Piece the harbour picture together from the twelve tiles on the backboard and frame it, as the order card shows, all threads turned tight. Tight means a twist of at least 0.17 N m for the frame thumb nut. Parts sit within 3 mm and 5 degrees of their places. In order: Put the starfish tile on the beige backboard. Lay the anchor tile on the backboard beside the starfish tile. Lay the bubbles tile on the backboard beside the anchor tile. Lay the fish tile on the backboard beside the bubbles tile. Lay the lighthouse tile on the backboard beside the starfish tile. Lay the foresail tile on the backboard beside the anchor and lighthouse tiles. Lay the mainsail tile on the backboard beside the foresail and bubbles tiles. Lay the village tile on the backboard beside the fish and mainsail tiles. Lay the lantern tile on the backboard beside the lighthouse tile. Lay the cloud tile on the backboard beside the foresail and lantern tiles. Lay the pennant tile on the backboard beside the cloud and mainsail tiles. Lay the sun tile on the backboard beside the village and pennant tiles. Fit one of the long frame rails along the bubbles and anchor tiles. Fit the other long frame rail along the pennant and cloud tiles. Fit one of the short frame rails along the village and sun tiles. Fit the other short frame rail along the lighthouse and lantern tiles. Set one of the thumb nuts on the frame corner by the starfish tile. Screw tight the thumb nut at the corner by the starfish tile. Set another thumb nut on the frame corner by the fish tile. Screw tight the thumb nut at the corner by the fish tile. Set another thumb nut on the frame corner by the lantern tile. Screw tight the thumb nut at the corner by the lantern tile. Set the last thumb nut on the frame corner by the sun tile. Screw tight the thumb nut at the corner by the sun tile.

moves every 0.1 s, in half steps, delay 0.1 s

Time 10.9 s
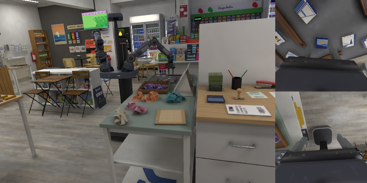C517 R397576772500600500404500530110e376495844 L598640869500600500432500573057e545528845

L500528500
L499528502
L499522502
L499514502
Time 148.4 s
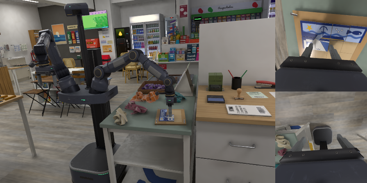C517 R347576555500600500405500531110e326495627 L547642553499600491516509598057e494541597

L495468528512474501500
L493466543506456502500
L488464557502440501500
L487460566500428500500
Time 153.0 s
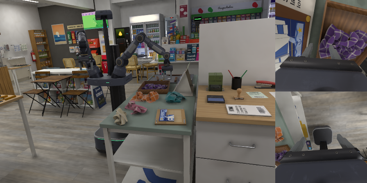C517 R376576693500600500405500531110e355495766 L569619732500600500401500512057e507513745

B440494499
B445495500
B450495500
B455495500
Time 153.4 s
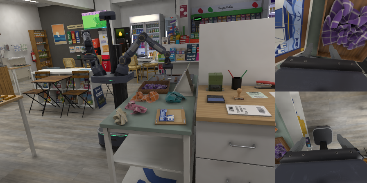C517 R382576721500600500405500531110e362495796 L575619760500600500401500512057e514513775

B459495500
B464496500
B471497500
B477498500
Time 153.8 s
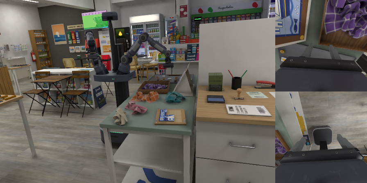C517 R385576736500600500405500531110e364495809 L577619774500600499401500512057e516513787

B483498500
B489499500
B494499500
hold
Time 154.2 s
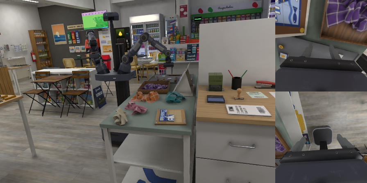C517 R386576744500600500405500531110e366495816 L579619782500600500401500512057e518513795

hold
hold
hold
hold
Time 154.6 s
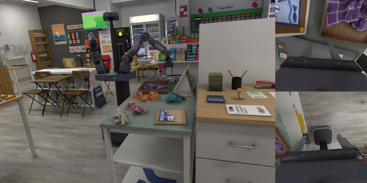C517 R386576744500600500405500531110e366495817 L579619782500600500401500512057e518513795

L500498507500496500500
L500498514500490500500
L503500536500474500500
L507502558500458500500
L512506578500440500500
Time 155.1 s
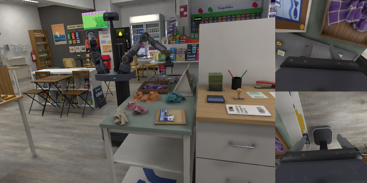C517 R386576744500600500405500531110e366495817 L580620787500600500400500499057e518513796

L516512595500428500500
L516518605500420500500
L516524605498418499500
L516530605498418499500
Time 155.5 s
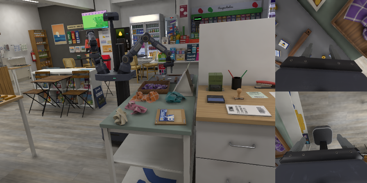C517 R386576744500600500405500531110e366495817 L583622804500600500411500454057e521515799

L517536608500418500500
L516542605500420500500
L516546602500422500500
L512542585500434500500
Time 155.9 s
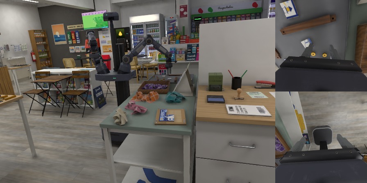C517 R386576744500600500405500531110e366495817 L586630826500600500453500412057e529522803

L509534566500448500500
L504522544500466500500
L502510523500484500500
L500502510500494500500
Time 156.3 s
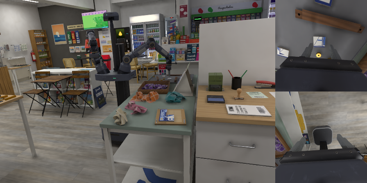C517 R386576744500600500405500531110e366495817 L589638840500600500490500400057e536531808

L501500503
hold
hold
hold
hold
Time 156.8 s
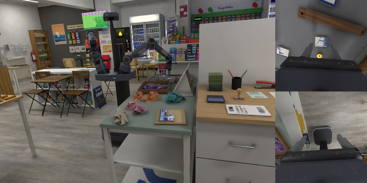C517 R386576744500600500405500531110e366495817 L589638841500600500493500400057e537532808

L498498499
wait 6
L497500501
L496504502
L496512502
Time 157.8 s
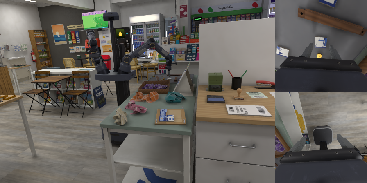C517 R386576744500600500405500531110e366495817 L589638841500600500493500400057e536532808

L498520503
L499528502
L499532502
L499528502
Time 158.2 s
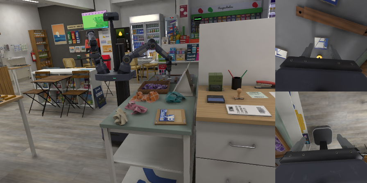C517 R386576744500600500405500531110e366495817 L589642841500600500493500400057e538534809

L496522502
L499514502
L499508502
hold
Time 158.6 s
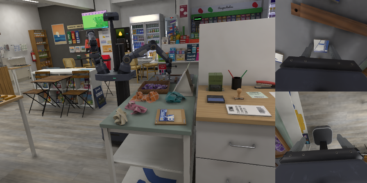C517 R386576744500600500405500531110e366495817 L589648841500600500493500400057e539537809

hold
hold
L499498502500500500486
hold
hold
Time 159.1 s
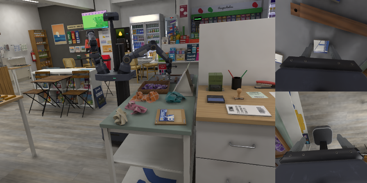C517 R386576744500600500405500531110e366495817 L589648841500600500493500400056e540538809

hold
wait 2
L497496501
L497490501
L499476502
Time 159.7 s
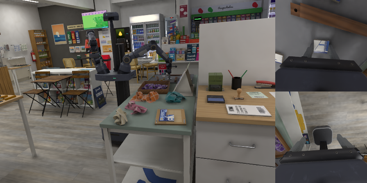C517 R386576744500600500405500531110e366495817 L589648841500600500493500400049e539537809

L499460502
L499452497
L497450486
L499450463
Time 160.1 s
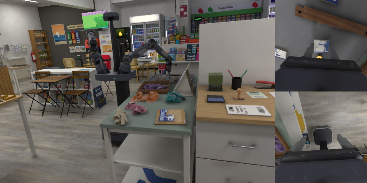C517 R386576744500600500405500531110e366495817 L588640841500600500493500400049e536531808

L498450436500502500500
L497450411
L498446392500504500500
L496450384500504500500
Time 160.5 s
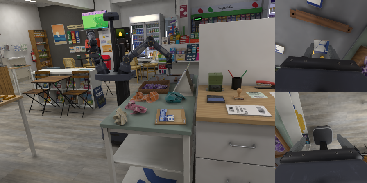C517 R386576744500600500405500531110e366495817 L588631829500600500492500400049e531525802

L496454384500504500500
L496462391
L496472410500502500500
L497482433
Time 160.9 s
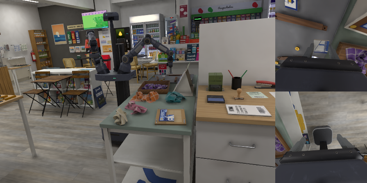C517 R386576744500600500405500531110e366495817 L588621804500600500490501401049e523519793

L500490464498502499500
L500494486
hold
hold
